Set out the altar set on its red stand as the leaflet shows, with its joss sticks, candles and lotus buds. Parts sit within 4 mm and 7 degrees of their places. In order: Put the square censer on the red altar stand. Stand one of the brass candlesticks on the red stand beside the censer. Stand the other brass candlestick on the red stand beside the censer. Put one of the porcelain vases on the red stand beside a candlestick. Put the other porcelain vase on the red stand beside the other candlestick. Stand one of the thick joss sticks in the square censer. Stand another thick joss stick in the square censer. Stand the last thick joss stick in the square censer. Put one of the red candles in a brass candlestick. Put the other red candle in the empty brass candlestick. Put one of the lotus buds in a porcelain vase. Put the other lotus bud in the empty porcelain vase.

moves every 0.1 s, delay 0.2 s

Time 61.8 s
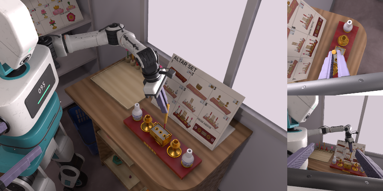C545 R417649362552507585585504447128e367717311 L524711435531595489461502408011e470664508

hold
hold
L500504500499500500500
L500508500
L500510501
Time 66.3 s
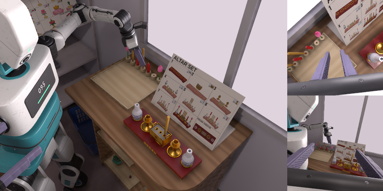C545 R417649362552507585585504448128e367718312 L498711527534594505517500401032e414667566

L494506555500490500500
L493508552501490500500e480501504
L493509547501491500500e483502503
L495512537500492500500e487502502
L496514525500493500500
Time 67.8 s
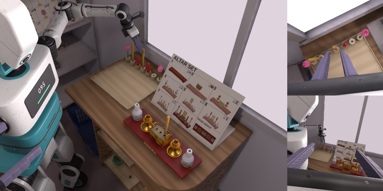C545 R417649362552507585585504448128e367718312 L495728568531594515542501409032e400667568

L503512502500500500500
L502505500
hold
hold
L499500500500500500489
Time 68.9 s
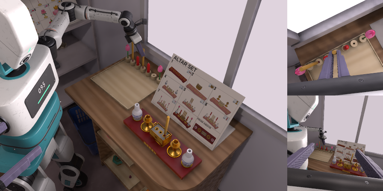C545 R417649362552507585585504448128e367717312 L497734568531594514542500409011e402667568

L500473500
L500462499
L500456495501502500500
L498458481501505500500
L496465465500508500500
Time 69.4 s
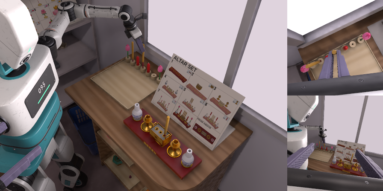C545 R417649362552507585585504448128e367717312 L497722568531594514542500409011e402667568

L497475454500509501500
L498483448500509501500
L501488445500510500500
L503491445500510500500
L505493445499509501500
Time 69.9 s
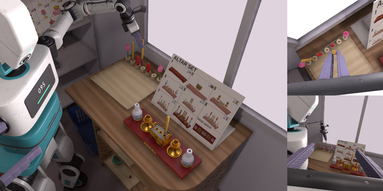C545 R417649362552507585585504448128e367718312 L496707546533594510527501404011e409667567

L507494445499509501500
L509495445500509500500e535496486
L510495445500509500500e536494483
L511496446500509500500
L513496446499509500500
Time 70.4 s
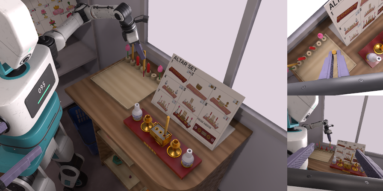C545 R417649363552507585585504448128e367717312 L500703516534594504510501401011e428666560

L514497446499509500500
L515498446500509500500
L515498446500509500500
L515499446499509500500e532494465
L514500447499509500500e528494465
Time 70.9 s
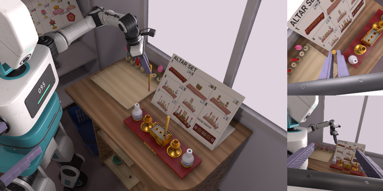C545 R417649363552507585585504447128e367717312 L508701486533594499493501400011e450664545

L514501447500509500500e526495463
L514503446500510500500
L513506447499510499500
L511511451499509499500
L509516457500509500500
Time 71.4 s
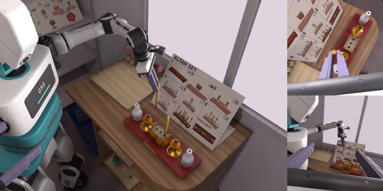C545 R417649362552507585585504447128e367717311 L516702457531595493476501403011e464662524

L506520468500508500500
L503520480499506499500
L501512491499503499500
L500504497
hold
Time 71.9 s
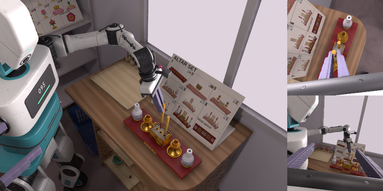C545 R417649363552507585585504447128e367717311 L519711439530595489463501407011e468666513

hold
L500500501
hold
L500500501
hold
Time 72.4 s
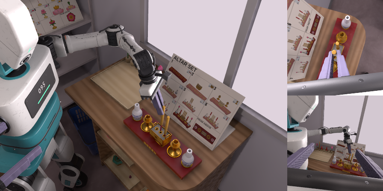C545 R417649362552507585585504448128e367718312 L520711439531595488463501407011e468666513

L500500501
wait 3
L500504500
L500508500499500500500
L500510500
L500510500
L500511500
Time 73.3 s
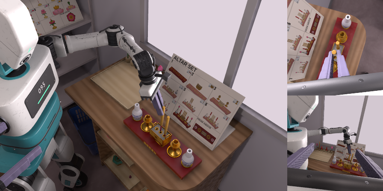C545 R417649362552507585585504448128e367718312 L520714440531594488463500407011e468668514

L500512500e500502501
L500512500
L500511500
L500509500
L501506500
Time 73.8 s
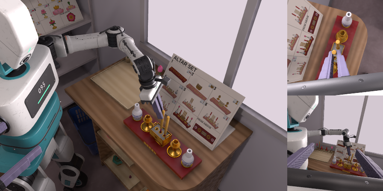C545 R417649362552507585585504448128e367717312 L520720439531594488463500407011e468670515

hold
L500501500
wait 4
L500501499
hold
hold
hold
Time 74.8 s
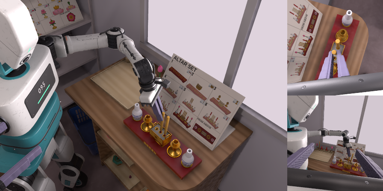C545 R417649362552507585585504448128e367718312 L520722439531594488463500407011e468671515

L500501500500500500517
hold
hold
hold
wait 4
L500499500
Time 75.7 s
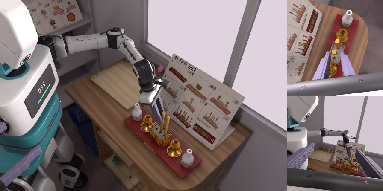C545 R417649362552507585585504448128e367717312 L520722439531594488463500407028e468671515

hold
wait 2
L492491503
L484481508
L481473518500496500500
L480472526500492500504
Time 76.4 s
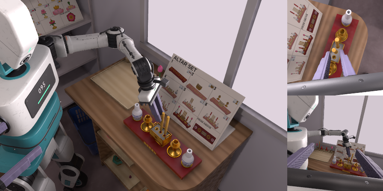C545 R417649362552507585585504448128e367717312 L515716442531594488463500407028e467669517

L479479537500490500500
L477489546500489501500
L477495552500489501500e475496542
L479498554501489501500
L480500554501489501500
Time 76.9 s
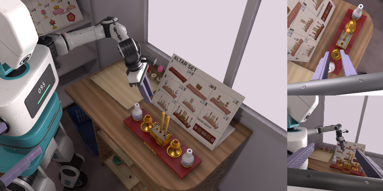C545 R417649362552507585585504448128e367718312 L504708462533594493480500402032e458666535

L482501554501490501500
L484501555500490501500
L486502555500490500500
L487502555501490500500
L488502555501490501500
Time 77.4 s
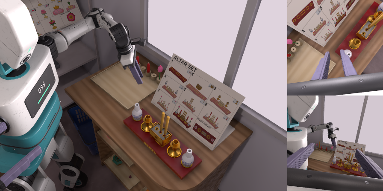C545 R417649362552507585585504448128e367718312 L495709491534594499499500400032e437667555

L490503556500490501500
L491503556500490500500
L491503556501490500500
L491503556501490501500
L491503556500490500500
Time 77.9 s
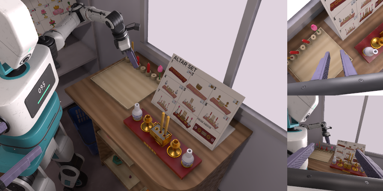C545 R417649362552507585585504448128e367718312 L489710522533594506518500402032e412667566

L491503556500489500500e465500506
L491504556501489500500e471502503
L492505556501490500500e474502501
L491506556501490500500
L490506555501489500500
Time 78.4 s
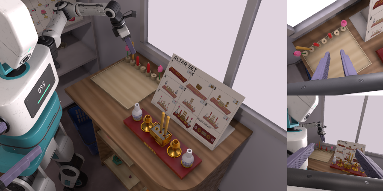C545 R417649362552507585585504448128e367718312 L483712552531594512537500407032e394667568

L489507552501489500500
L490510546500490500500
L492513536500490500500
L494514525501492500500
L497509513501495500500
